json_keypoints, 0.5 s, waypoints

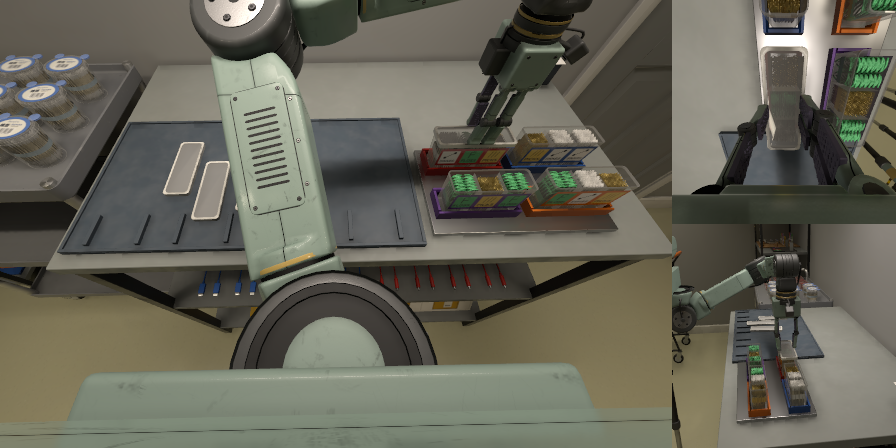R 607 -267 113, 0 0 -100, -100 -1 0, 38. Base. Head -1 60. Camera 223 -1 433, 50 -1 -87, -2 -100 0
{"arm": {"points": [607.5, -267.5, 233.1, 636.5, -267.1, 113.0, 578.0, -267.4, 113.1]}, "base": [0.0, 0.0, 0.000], "head": [-0.019, 1.046]}

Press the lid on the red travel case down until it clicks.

{"arm": {"points": [607.1, -267.9, 216.7, 636.0, -267.5, 96.7, 577.6, -267.9, 96.8]}}
